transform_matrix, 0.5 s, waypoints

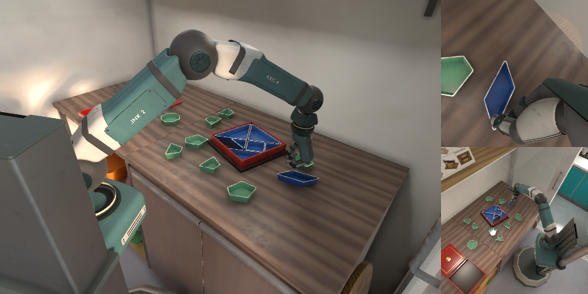R 441 -445 91, 27 55 -79, -39 -69 -61, 0, tips 39 43 121, 20 51 123, 5 41 66. Base. Camera -333 -409 640, 81 20 -56, 25 -97 1
matrix: 0.880 -0.387 0.274 0.441 -0.474 -0.691 0.546 -0.445 -0.022 -0.610 -0.792 0.091; gripper: 0.000; thumb: 0.039 0.043 0.121; index: 0.020 0.051 0.123; middle: 0.005 0.041 0.066
base: 0.000 0.000 0.000

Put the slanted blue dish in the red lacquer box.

matrix: 0.918 -0.320 0.235 0.420 -0.397 -0.734 0.551 -0.477 -0.003 -0.599 -0.801 0.052; middle: 0.005 0.041 0.067
